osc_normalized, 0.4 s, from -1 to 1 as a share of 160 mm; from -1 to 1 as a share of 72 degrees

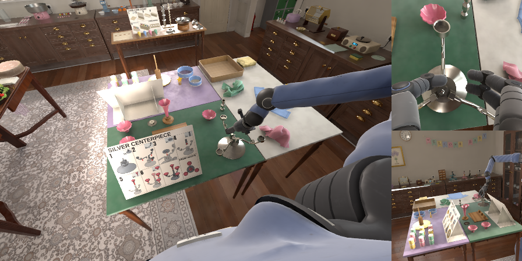R 594 -531 129, 45 -15 -88, -19 -98 7, 38, tips 0 -31 159, 15 30 160, -15 30 160. Base. Head -24 49. Camera 123 -66 858, 60 -25 -76, -41 -91 -2

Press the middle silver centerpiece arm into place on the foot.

[0.003, 0.014, -0.046, 0.000, 0.000, 0.000, 0.50, 0.000, 0.000, 0.000, 0.000, 0.000, 0.000, 0.000, 0.000, 0.000, 0.000, 0.000, 0.000, 0.000, 0.000]
